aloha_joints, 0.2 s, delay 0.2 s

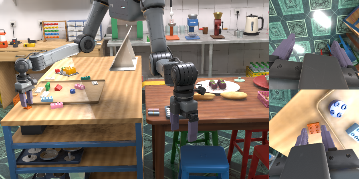R joints 24 -4 -5 60 18 -84 43, 556 -199 880, 0 0 -100, -81 -58 0, 36. L joints 6 22 66 81 13 -104 -81, 203 737 999, 0 0 -100, 0 -100 0, 94. Torso joints 612. Base. Camera 852 1654 1527, -43 -85 -31, -89 46 -3
[0.106, 0.385, 1.161, 1.410, 0.220, -1.811, -1.406, 1.00, 0.412, -0.076, -0.092, 1.049, 0.309, -1.461, 0.756, 0.38, 0.612, 0.000, 0.000, 0.000]

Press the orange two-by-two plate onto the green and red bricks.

[0.106, 0.385, 1.161, 1.410, 0.220, -1.811, -1.406, 1.00, 0.419, -0.082, -0.081, 1.008, 0.301, -1.424, 0.756, 0.32, 0.612, 0.000, 0.000, 0.000]
